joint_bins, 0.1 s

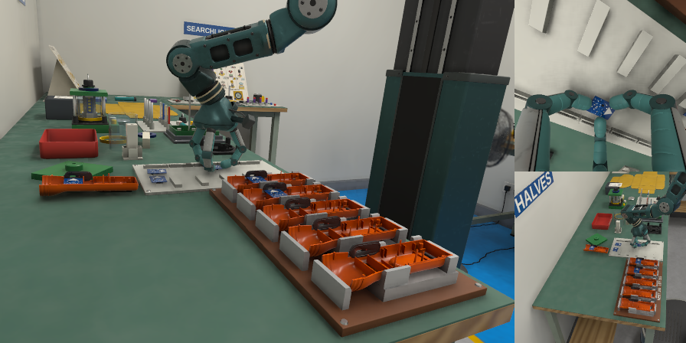R joints 22 15 57 -16 -109 -24, 343 -137 2, 0 0 -100, 100 4 0, 30, tips 0 -23 137, 21 12 137, -20 12 136. Torso joints 839. Base. Camera 537 634 225, -35 -90 -27, -94 34 8

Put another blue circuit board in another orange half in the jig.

128 128 128 128 128 128 25 128 129 128 126 127 128 129 128 128 128 128 128 128
